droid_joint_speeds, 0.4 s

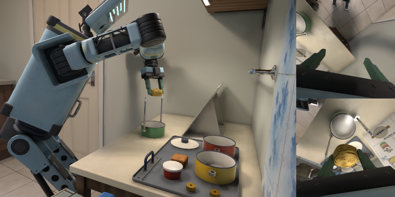R joints 140 25 -104 112 98 -97 150, 450 -135 223, 12 -33 -94, 92 38 -1, 64. L joints 144 41 -99 103 -69 94 -118, 478 192 295, 0 0 -100, 0 100 0, 110. Torso joints 403. Base. Camera 192 -1082 346, 23 96 -16, 97 -22 4

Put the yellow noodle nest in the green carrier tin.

[-0.01, -0.06, 0.02, -0.03, 0.01, -0.01, 0.03, 0.43, 0.00, 0.00, 0.00, 0.00, 0.00, 0.00, 0.00, 0.00, 0.000, 0.000, 0.000, 0.000]
